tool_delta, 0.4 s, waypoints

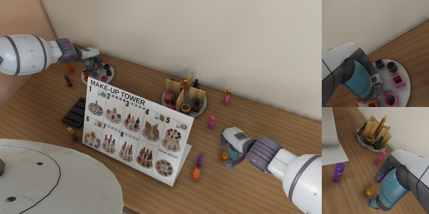R 240 858 422, -2 100 3, -18 -3 98, 30, tips 21 23 153, 22 93 155, 9 55 93. L -342 888 897, 2 100 3, -36 4 -93, 14, tips 21 -33 153, 23 -81 155, 8 -54 93. Base. Camera 923, -1 80 60, 100 1 0

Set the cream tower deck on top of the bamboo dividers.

R500499501500500500501t500499500i500500500m500499500 L500500500500500500486t501491498i502512497m500500498 B500500500
